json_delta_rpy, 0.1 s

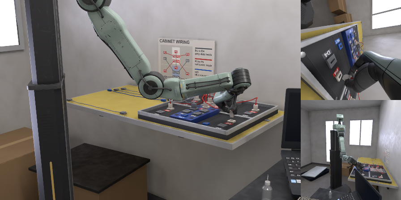R 653 18 78, 55 43 -72, -62 78 -1, 5, tips 21 39 149, 21 71 150, 9 54 75, -14 51 68. Base. Camera 61 -1481 531, 15 96 -24, 99 -16 -2

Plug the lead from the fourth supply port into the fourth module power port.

{"arm": {"position": {"x": 0.1, "y": 0.1, "z": -1.4}, "grip": 0.00}}
